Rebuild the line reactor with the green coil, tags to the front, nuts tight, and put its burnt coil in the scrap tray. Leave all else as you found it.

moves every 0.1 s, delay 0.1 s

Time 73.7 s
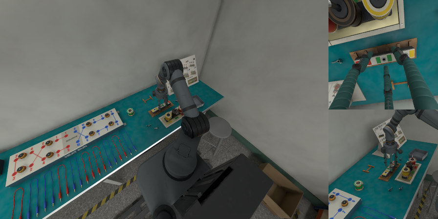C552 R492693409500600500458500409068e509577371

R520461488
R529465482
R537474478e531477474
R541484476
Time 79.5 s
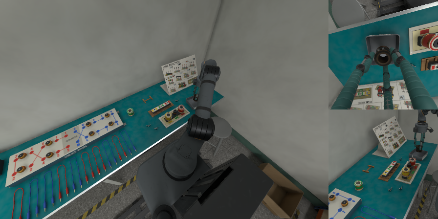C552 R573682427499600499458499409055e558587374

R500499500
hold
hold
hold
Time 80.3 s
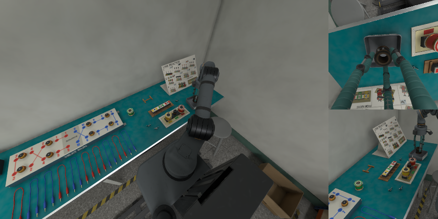C552 R572687427500600499458500409055e558589375

R500520500501500500500
R501512500
R500505499
hold
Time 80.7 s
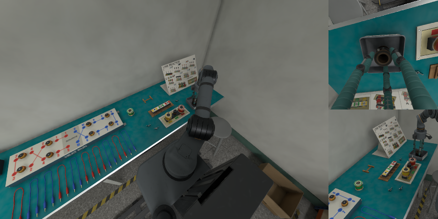C552 R572695428500600500458500409055e558594377

hold
R500501500500500500513
hold
hold
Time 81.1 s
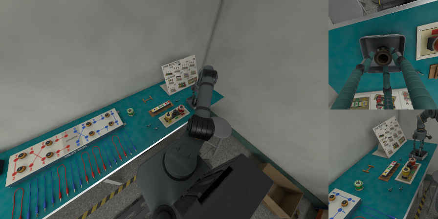C552 R572695428500600500458500409059e559594376

hold
hold
R500496500
R500492500
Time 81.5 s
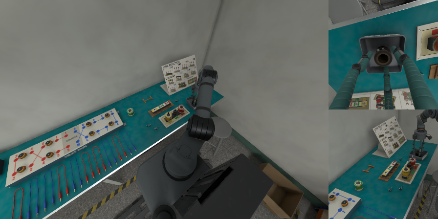C552 R572695427500600500458500409068e558594376

R500488500
R499485500
R491480498499499500500
R480477495499497500500
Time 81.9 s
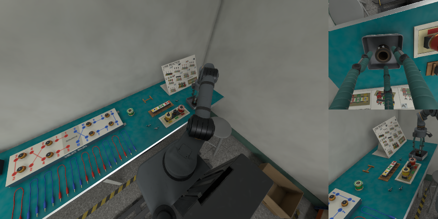C552 R572689427500600501458501409068e558591376

R464481493500496500500e482476492
R454488491500497500500e477479492
R449495490500496500500
R448499490499496500500
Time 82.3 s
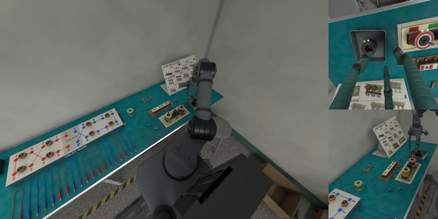C552 R556682424501600501463501407068e551581373

R447500489499496500500
R447500489499496501500
R448500489500496501500
R448500490500496501500
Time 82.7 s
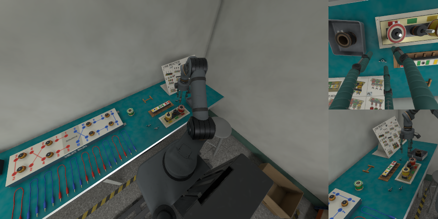C552 R533682419501600500468500405068e538575371

R447500490499496500500
R447500489499496500500e470499495
R447500489500496501500
R449500489500496501500
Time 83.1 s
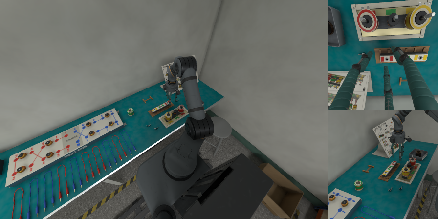C552 R510682415501600500474500403068e524573369

R448501490500496501500
R447501490500496500500
R448500489500496500500
R448499489500496501500
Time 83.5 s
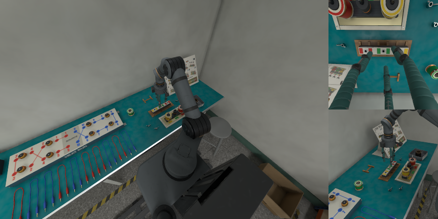C552 R488683410501600500480501402068e510573367

R448500490499496501500
R448501490499496500500
R448501490500496500500
R448500490501496501500
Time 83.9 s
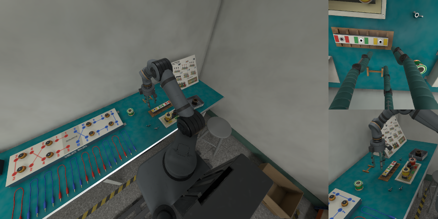C552 R465683406501600500486500401068e495575366

R448499489500496501500
R448500489500496500500
R448501490500496500500e467516494
R448503490500496500500e466517494
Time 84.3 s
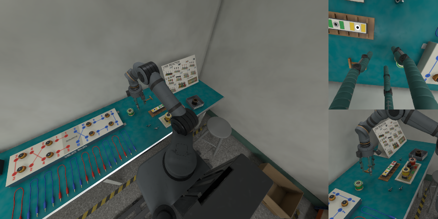C552 R442683401501600500492500400068e479578364

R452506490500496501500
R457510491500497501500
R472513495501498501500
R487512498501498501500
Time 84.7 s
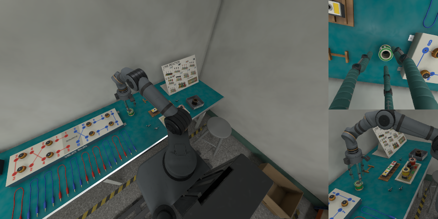C552 R422686397501600499497499400068e464586363

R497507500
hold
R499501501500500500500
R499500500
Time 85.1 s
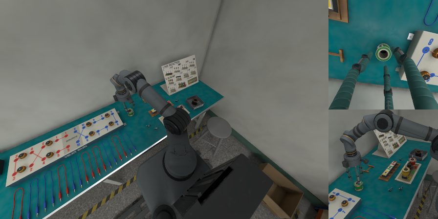C552 R420689397500600500498500400068e461589362

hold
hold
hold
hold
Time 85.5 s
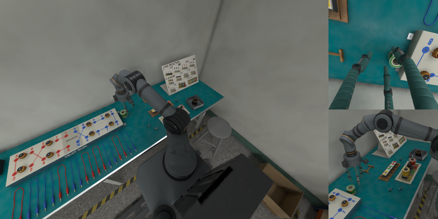C552 R420689397500600500498500400068e461589362

R494500498
R487499496
R476499493500499500500
R469500491
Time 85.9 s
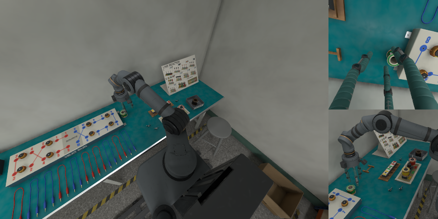C552 R416689396500600500498500400068e459590362

R474501492500499500500
R483500495501499500500
R493500498
R497500499
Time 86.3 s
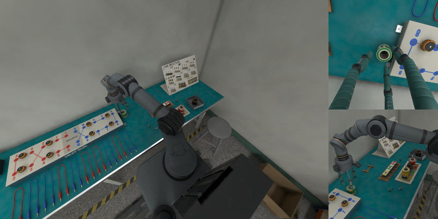C552 R407689392501600500500500400068e451593359

hold
hold
hold
hold
R499506500500498500500
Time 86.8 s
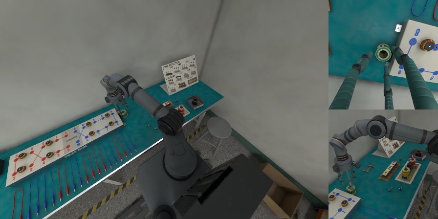C552 R406689392500600500500500400068e451593359

R498514500500497500500
R498519500
R500519500
R501511501
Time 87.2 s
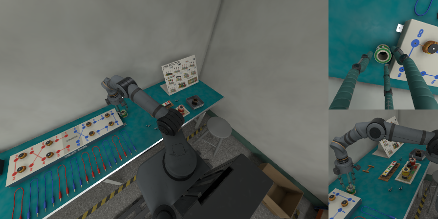C552 R406694392501600500503500400068e449597359

hold
R500500500
hold
hold
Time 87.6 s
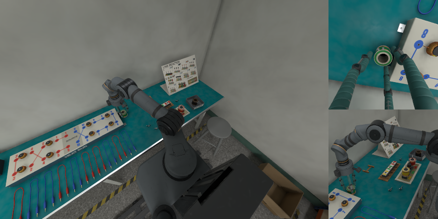C552 R406697392500600500503500400068e449598360

hold
R500500500500500500460
R500500500500500500460
R500500500500500500460
R500500500500500500460
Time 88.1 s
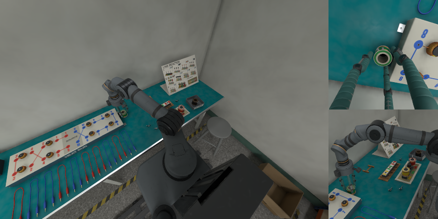C552 R406697392500600500503500400062e449598360

R500500500500500500460
R499500500500499500490
R499500500500499500490
R500500500500500500490
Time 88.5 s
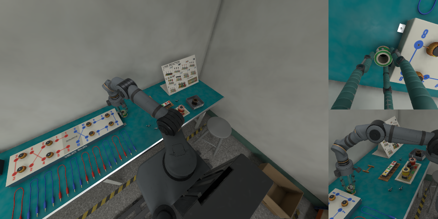C552 R406697392501600500503500400055e449598360

R500497500500500500490
R500493500
R501482500500501500500
R505470500500503500500
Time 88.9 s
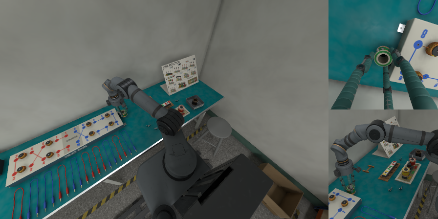C552 R406696392501600500504500400054e449598359

R513461500500504500500
R523458501499505500500e524470499
R533461501499506500500
R542468502499506500500
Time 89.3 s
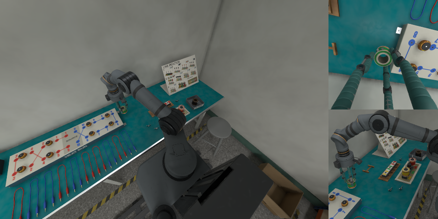C552 R411681393500600501498501400054e456586359

R547476502500506500500
R550482502499506499500
R551486502499505499500
R552489502499505499500
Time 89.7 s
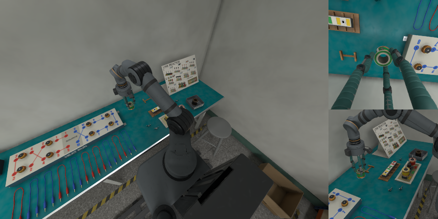C552 R431669394500600501489501401054e472573357

R553492502499506500500
R553494502499506500500
R553496502500506499500
R552498503500506499500
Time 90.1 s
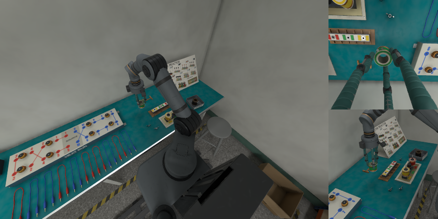C552 R453666395499600500481500402054e490564356

R552499502499505499500
R553499502499505500500
R553499503500506500500
R553499503500506499500e534496496
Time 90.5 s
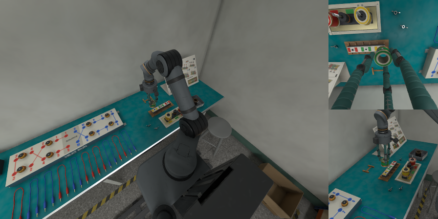C552 R476666396500600500473500404054e505559354

R553499502500506499500
R553499502500505500500
R551499503500505500500
R548499502499506499500
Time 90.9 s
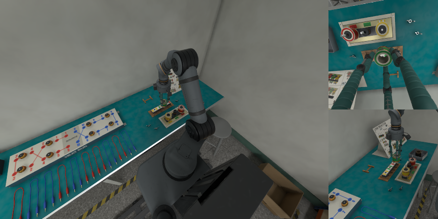C552 R499666397500600501465500406054e520557352

R539499502500504499500
R526499501500503499500
R514499500
R505499500
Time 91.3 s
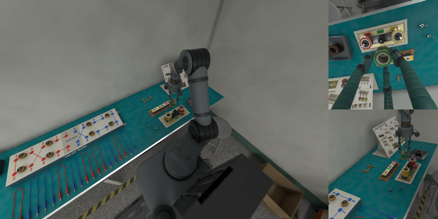C552 R516666398500600500459500409054e529557352

R501499500
hold
R500499500
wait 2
R503500493500502501500
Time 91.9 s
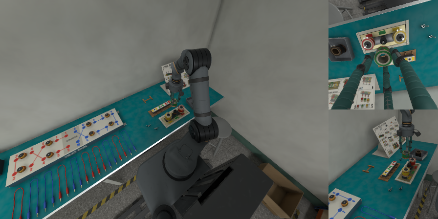C552 R518666398501600500458500409054e530557352

R506501485500504501500
R508504481500506501500
R508508481500506500500
R505514488500504500500
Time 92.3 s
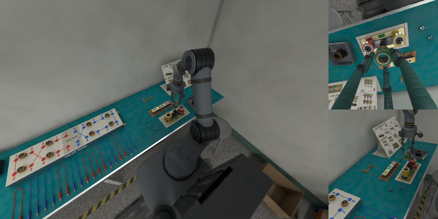C552 R520667393500600500453500412054e532555348

R501517496
R500518500
R499518501
R500517500
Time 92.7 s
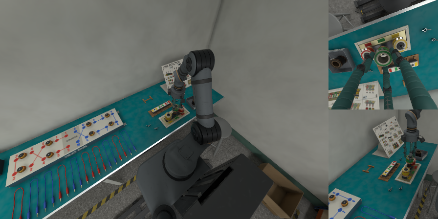C552 R521674390500600500450500413054e532557350

R500515500
R500514500
R500514499
R500514500e500512505
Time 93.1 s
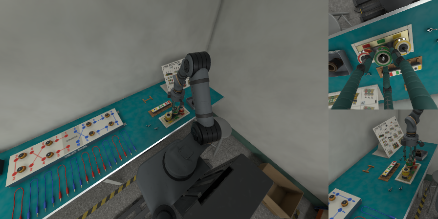C552 R521681390500600500450500413054e531561354

R500514500
R500513500
R500511500
R500506500
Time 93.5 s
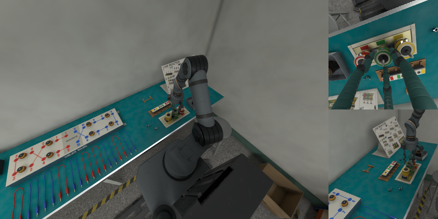C552 R521688390500600500450500413054e531566357

hold
hold
R500501499500500500514
hold
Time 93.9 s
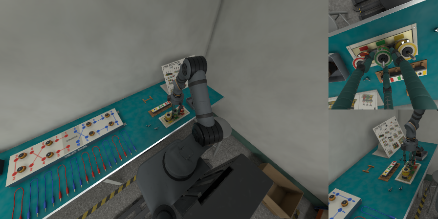C552 R521690390500600500450500413054e531567357

hold
hold
hold
hold
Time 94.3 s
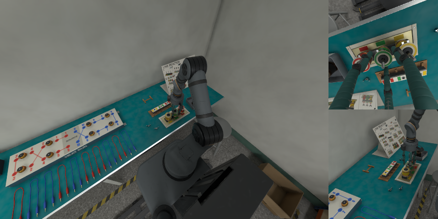C552 R521690390500600500450500413068e531567357

R500498501
R500494501
R500490500
R500486499
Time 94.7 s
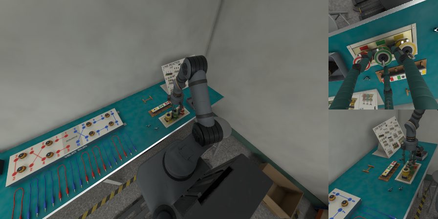C552 R521688390500600500450500413068e531566357

R497486502
R490489507500499500500
R480493514500498500500
R469497521500497500500
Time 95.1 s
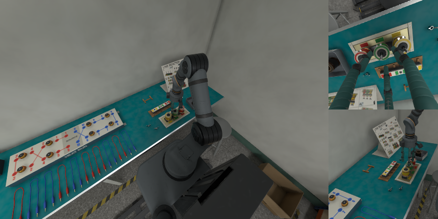C552 R518683392499600501451500413068e530563355

R462499525500497500500
R459500526500497500500
R461503525500497500500
R465506523500497500500
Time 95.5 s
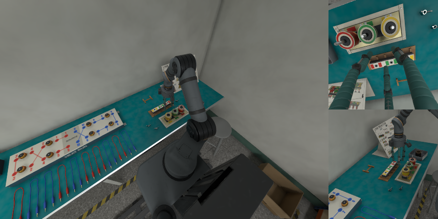C552 R502682403499600500455500411068e520567362

R473508518
R485510511501499500500
R495508504501499500500
R499504501
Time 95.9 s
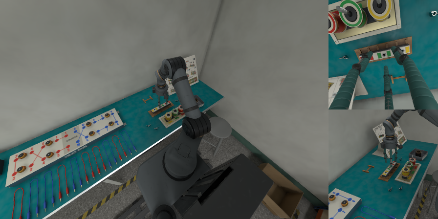C552 R492686409500600499457499410068e511573368

hold
hold
hold
hold
R500504500
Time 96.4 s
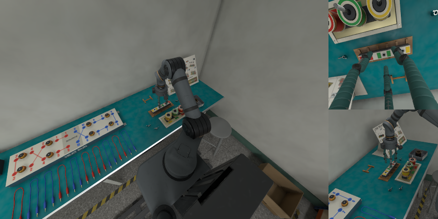C552 R492687409500600500458500409068e510574368

R499509500
R499515500
R499519500
R500521500
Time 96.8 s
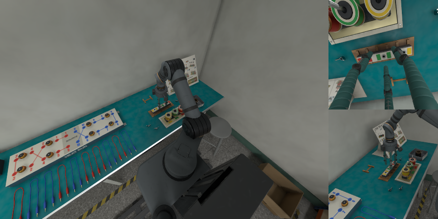C552 R492692409500600500458500409068e510576370

R500519501
R499516500
R499512500
R500507500
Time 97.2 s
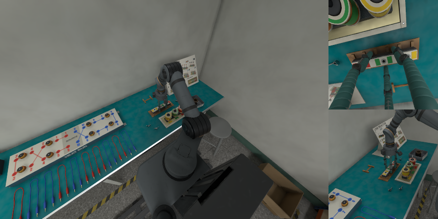C552 R491699409500600500457500409068e508581372

hold
hold
hold
R500500500500500500460
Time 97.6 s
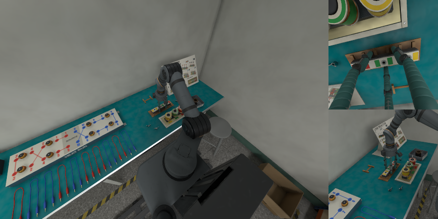C552 R491701409500600500458500409068e508583373

R500500500500500500460
R500500500500500500460
R500500500500500500460
R500500501501499500460
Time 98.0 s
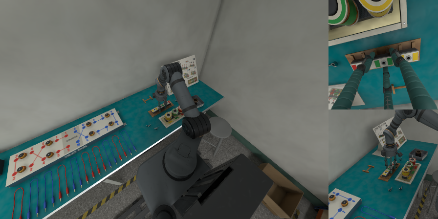C552 R492701409500600500458500409053e508583373

R500500501500500500490
R500500501500500500490
R500500501500500500490
R500499501e503500496
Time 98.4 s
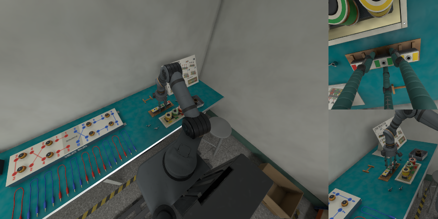C552 R492701409500600500458500409052e508583373

R500495501
R500488500
R500476500
R501465498
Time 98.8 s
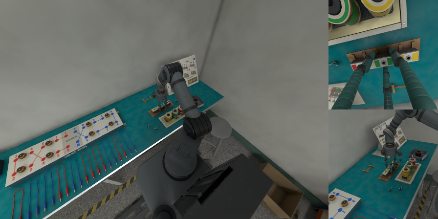C553 R492698408500600499458499409052e509582371

R506454496
R512452493
R520457489
R527466485
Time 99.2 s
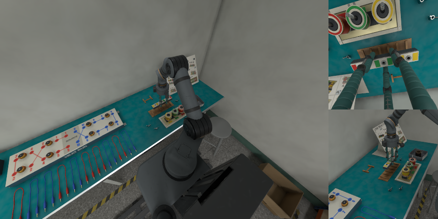C552 R495680407500600500458500409052e513570365

R534477481
R538487478500500500500
R536494479
R530496483
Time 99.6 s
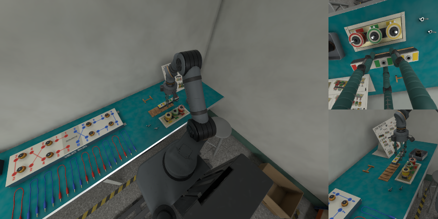C552 R510673399500600500458500409052e523561356

R521497488
R512498493
R505498497
R501497499
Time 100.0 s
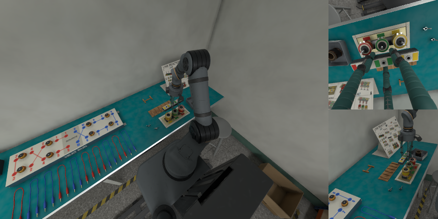C552 R518673394500600500458500409052e530558353

hold
R500496499
hold
hold
hold
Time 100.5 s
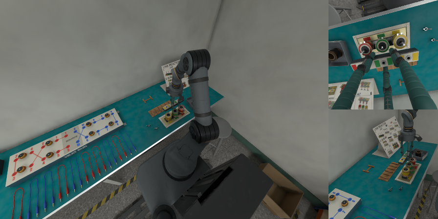C552 R518673394500600500458500409052e530558352

R504498493
R508498487
R510498484
R509499485e508498490
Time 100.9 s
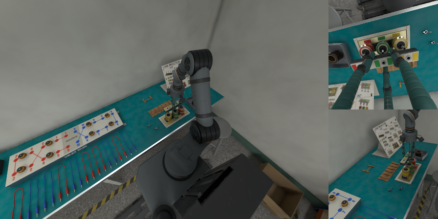C552 R520673391500600500458500409052e531557351

R505501490e506502493
R502501497e502502499
R500503500
R499505500
